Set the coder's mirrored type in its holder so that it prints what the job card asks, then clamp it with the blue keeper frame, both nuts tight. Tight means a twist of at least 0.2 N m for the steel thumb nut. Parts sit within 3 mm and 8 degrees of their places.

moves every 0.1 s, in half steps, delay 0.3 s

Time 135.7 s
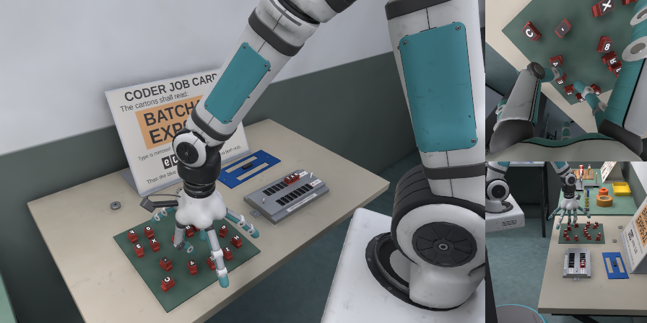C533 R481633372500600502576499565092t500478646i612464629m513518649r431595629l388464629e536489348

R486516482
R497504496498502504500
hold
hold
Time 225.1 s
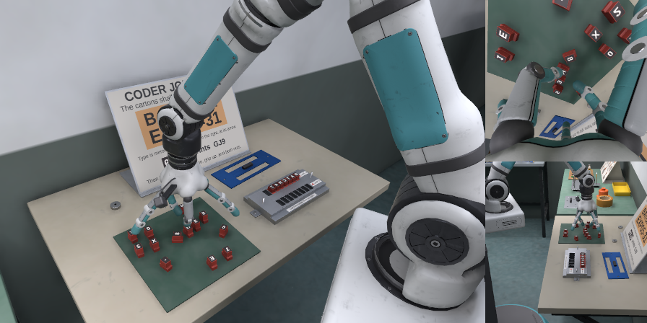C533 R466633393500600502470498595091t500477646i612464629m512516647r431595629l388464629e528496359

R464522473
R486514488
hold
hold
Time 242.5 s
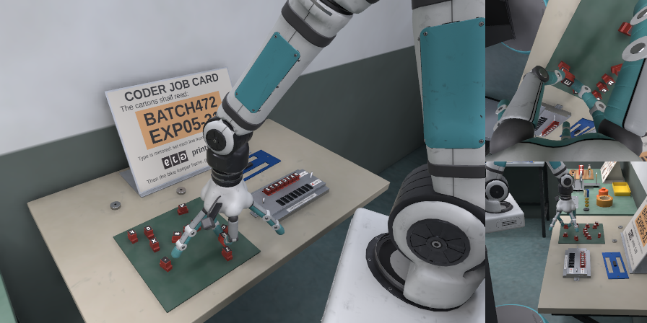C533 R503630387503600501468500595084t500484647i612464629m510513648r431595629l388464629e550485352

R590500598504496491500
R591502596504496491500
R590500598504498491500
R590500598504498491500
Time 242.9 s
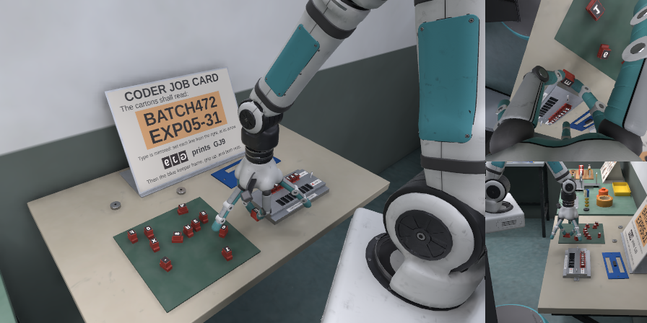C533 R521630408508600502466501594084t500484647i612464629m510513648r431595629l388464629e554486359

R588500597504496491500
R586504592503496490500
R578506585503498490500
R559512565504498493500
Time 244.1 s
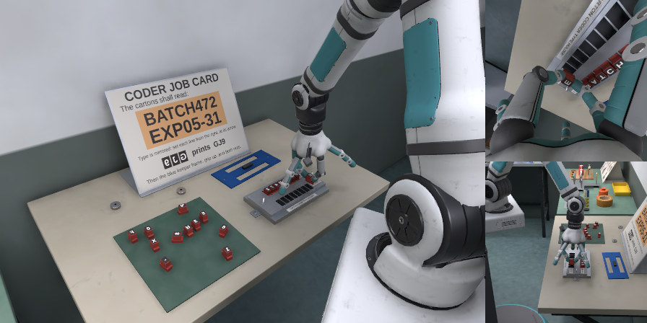C533 R557633446519598506463502593084t500484647i612464629m510513648r431595629l388464629e560493379

R499498497
hold
R499498497
hold
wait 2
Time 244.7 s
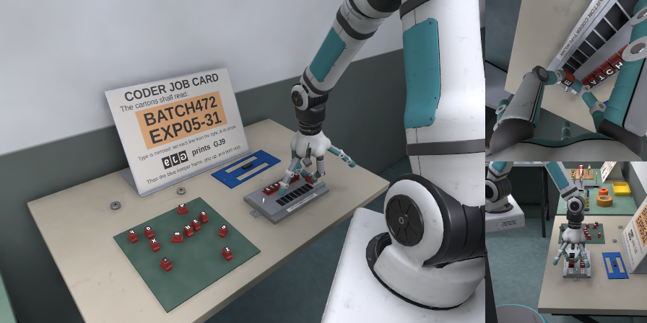C533 R557633446519598506463502593084t500484647i612464629m510513648r431595629l388464629e560493379

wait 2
R501504498498500499500
R501510498496502498500
R501514498
R501512498
R501510498
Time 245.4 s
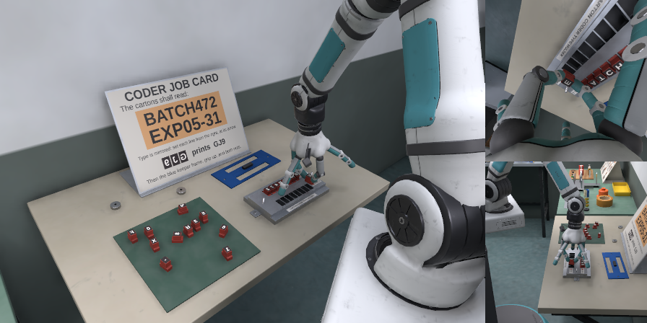C533 R557634446520598504463503593084t500484647i612464629m510513648r431595629l388464629e560494381

R501506498
R501502498
R499500497
hold
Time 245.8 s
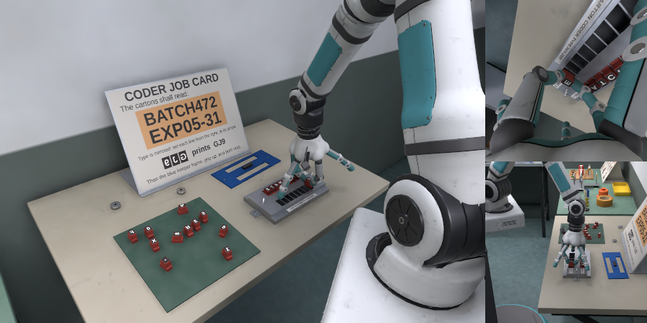C533 R557637446520598504464504593084t500484647i612464629m510513648r431595629l388464629e559495382

R499498497
R499498497
R498500499
hold
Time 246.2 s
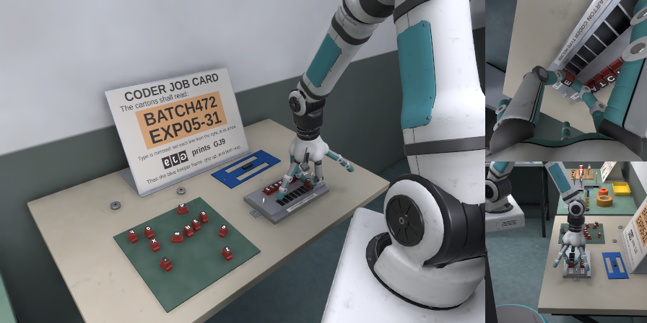C533 R556637446520598504463504593084t500484647i612464629m510513648r431595629l388464629e559495382

R500500500
R500502500
hold
hold
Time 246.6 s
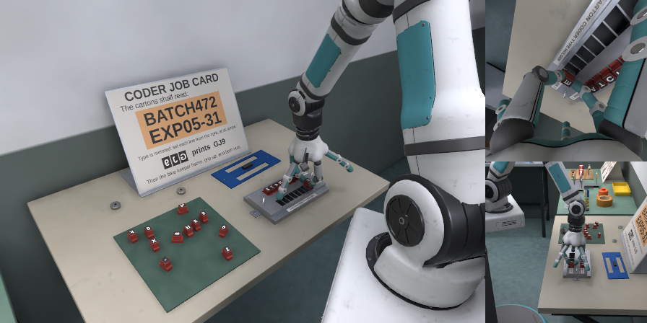C533 R556637446520598504463504593084t500484647i612464629m510513648r431595629l388464629e559495382

hold
R502502501500500504500
R504504500497498510500
R507506499497498516500
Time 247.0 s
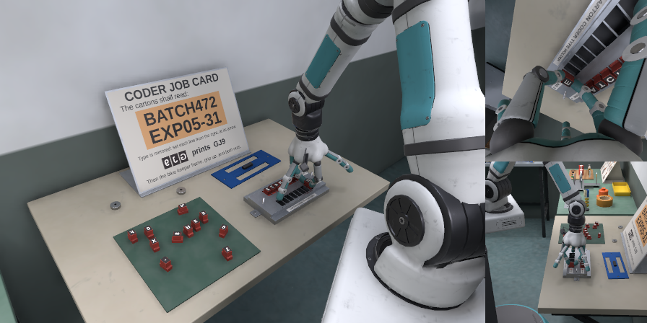C533 R556637446520598504463504593084t500484647i612464629m510513648r431595629l388464629e559496383

R509506500497500521500
R509506500497500523500
R508504502498500521500
R504502500497500514500
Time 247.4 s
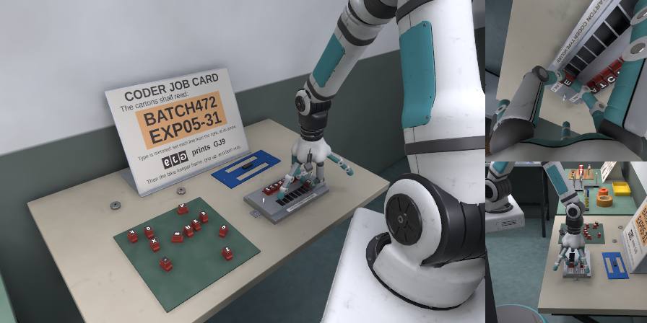C533 R557639446509600502462502593084t500483647i612464629m510513648r431595629l388464629e562496384

R503502499t500501500m498498499
hold
hold
Rt500498499m501501500
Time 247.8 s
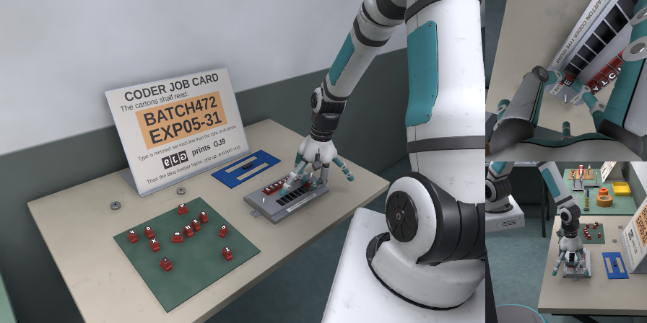C533 R558639446498600500462499593084t500483647i612464629m510512648r431595629l388464629e565496385

hold
hold
Rt500498499m501502500
Rt500497500
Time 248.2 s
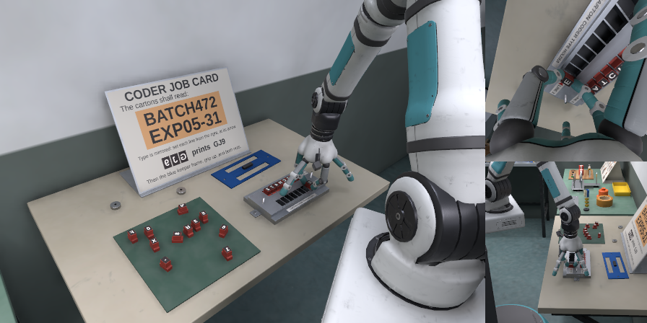C533 R558639446498600500462499593086t500481646i612464629m510513647r431595629l388464629e565496385

Rt500496501m502503501
hold
Rm501502501
Rm501501501
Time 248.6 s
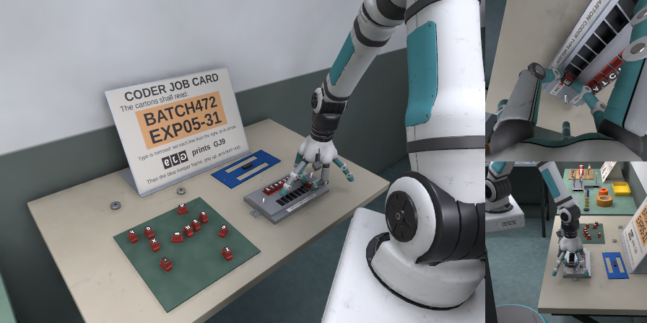C533 R558640446498600500462499593088t500478646i612464629m510513647r431595629l388464629e565496385

Rm500501501
Rm500500501
hold
R499496497
R494474495m502502501
R484454488500498500500
R452462470t500501500m501502500
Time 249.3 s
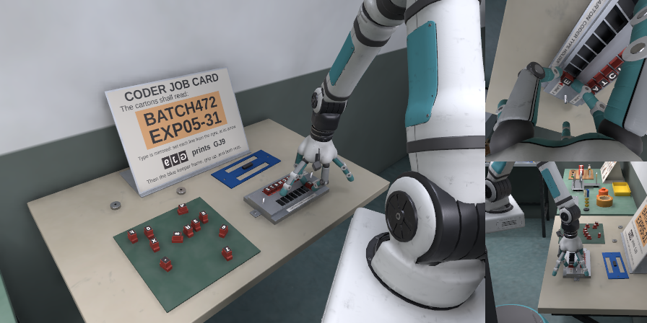C533 R558639446499600500462499593089t500477647i612464629m510513648r431595629l388464629e565496384

R420482449500496500500
R399494439500494500500m501502500
R390498434500494500500
R388500433500496500500
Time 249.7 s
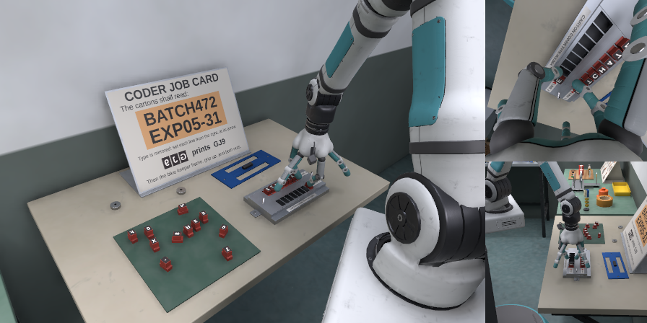C533 R548633440499600500461499592090t500477647i612464629m511515648r431595629l388464629e562492376

R389500432499496502500m501502500
R388500434499496502500
R388500434499494502500m500501500
R389500432499494502500m500500499
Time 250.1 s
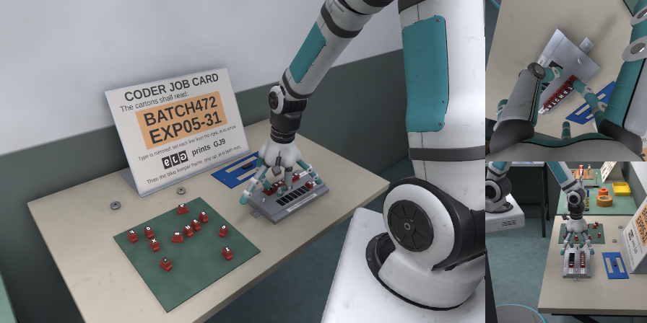C533 R524633426500600501457499590091t500478647i612464629m513517648r431595629l388464629e553490370

R391500433499496502500
R390500434499496502500m499499499
R387500435499494502500
R387500435
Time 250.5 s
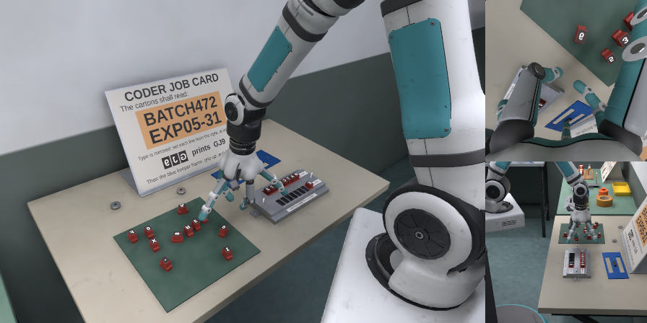C533 R500633412500600501454499589091t500478647i612464629m513517647r431595629l388464629e543491365

R390500434497496501500
R395502437497494501500
R404506441
R429514458499498502500
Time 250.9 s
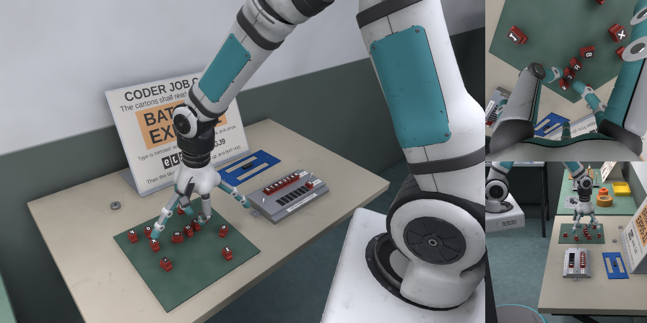C533 R475633398500600501451500587091t500478647i612464629m512517647r431595629l388464629e532494361

R459522475499498502500
R482516491
hold
hold
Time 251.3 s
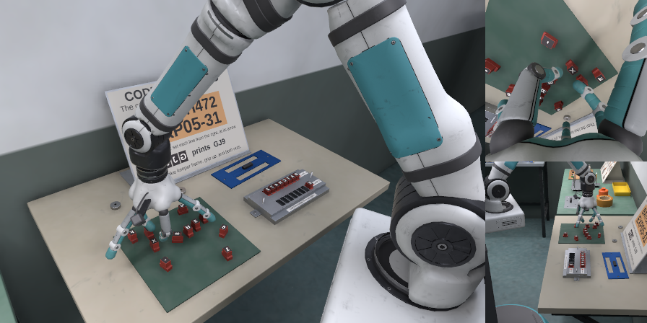C533 R459636388501600500449500586091t500478647i612464629m512517647r431595629l388464629e522499358

hold
R502498501
hold
hold
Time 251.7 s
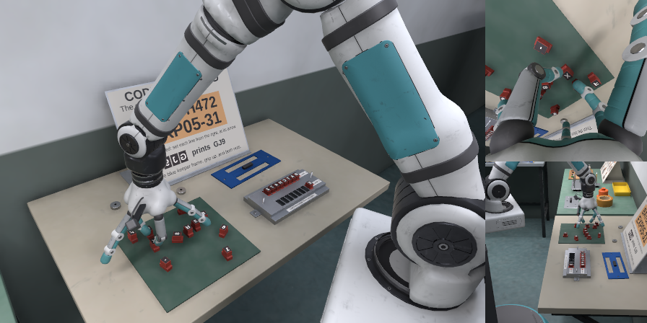C533 R459637388500600500449500586091t500478647i612464629m512517647r431595629l388464629e522500358

hold
R504498502
hold
R504498502
R504498502
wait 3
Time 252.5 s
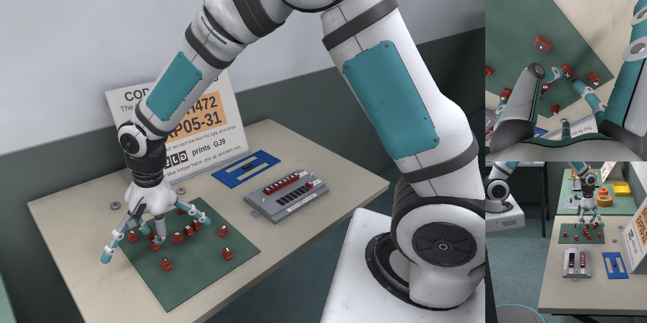C533 R459637388500600500449500586091t500478647i612464629m512517647r431595629l388464629e522499359

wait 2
R502502501500504500500
R503506499500506500500
R503512499
R503516499
R502516501
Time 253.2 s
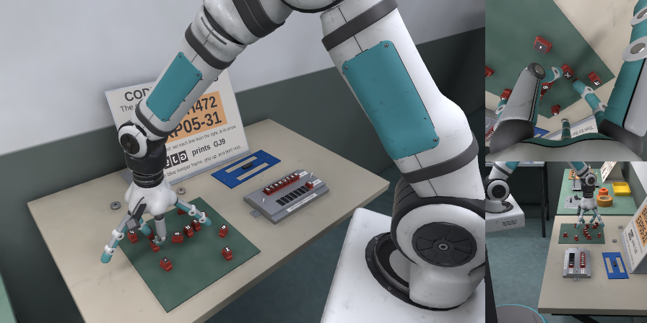C533 R459638388500600500451500587091t500478647i612464629m512517647r431595629l388464629e521500359

R502512501
R502508501
R502504501
hold
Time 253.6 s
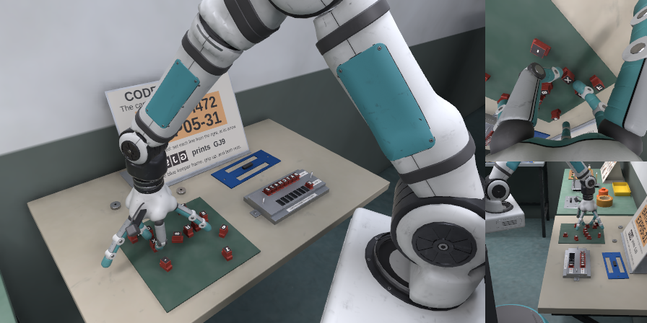C533 R459641388500600500451500587091t500478647i612464629m512517647r431595629l388464629e520501359

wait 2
Rt500503500m499499500
hold
Rm499499500
Rt500503500m499498500
hold
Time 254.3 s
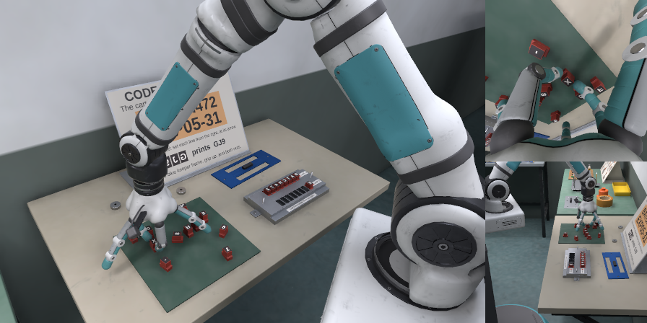C533 R459642388500600500451500587089t500479647i612464629m512516647r431595629l388464629e519502360

Rt500503500
Rm499499500
Rm499499500
Rt500502499
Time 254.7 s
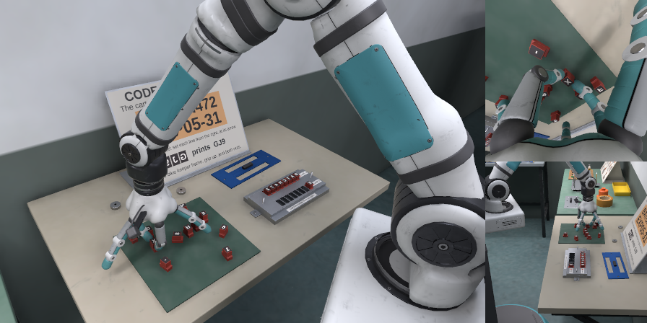C533 R459642388500600500451500587086t500482647i612464629m511515647r431595629l388464629e519502360

hold
Rt500502498m499498500
hold
Rt500501499m500498500
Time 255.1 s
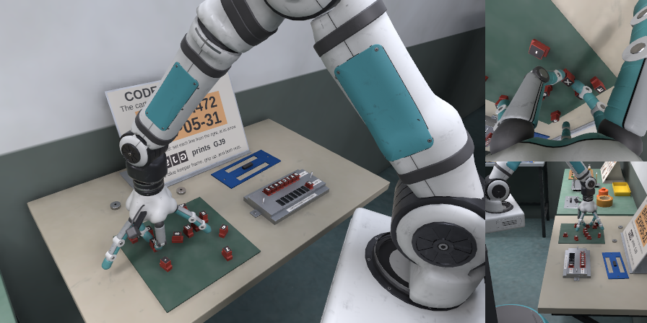C533 R459642388500600500451500587085t500484647i612464629m510515647r431595629l388464629e519502360

Rt500500501
Rm500498500
hold
R502494501
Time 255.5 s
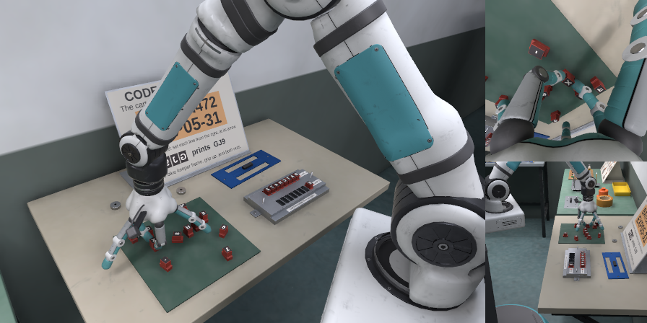C533 R459642388500600500451500587085t500484646i612464629m511514648r431595629l388464629e519502360

R502472501
R507450504
R529444514
R552450530501500498500
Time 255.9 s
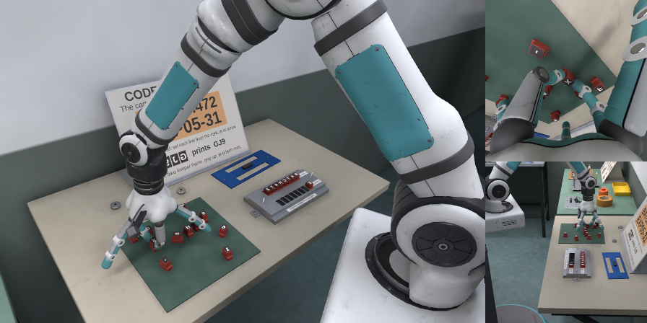C533 R459640388500600500451500587085t500483647i612464629m511514649r431595629l388464629e520501359

R580468546500498496500
R600486559501498494500
R612498566502496492500
R614500567502496492500
